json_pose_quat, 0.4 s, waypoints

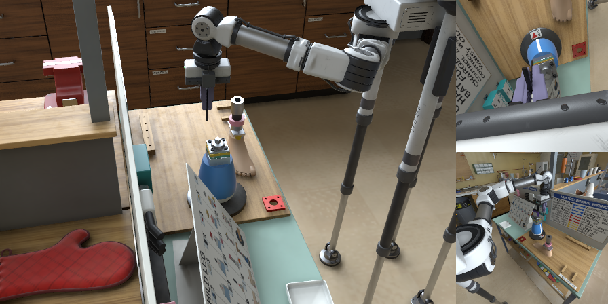R 754 130 1098, 1 1 -100, -99 11 0, 4. Base. Camera 989 1281 1865, -20 -76 -62, -97 23 3
{"arm": {"position": [0.754, 0.130, 1.098], "rotation": [0.004, -0.666, 0.746, 0.000], "gripper": 0.004}, "base": [0.000, 0.000, 0.000]}

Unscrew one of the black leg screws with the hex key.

{"arm": {"position": [0.722, 0.206, 1.096], "rotation": [0.003, -0.331, 0.944, 0.001], "gripper": 0.000}}
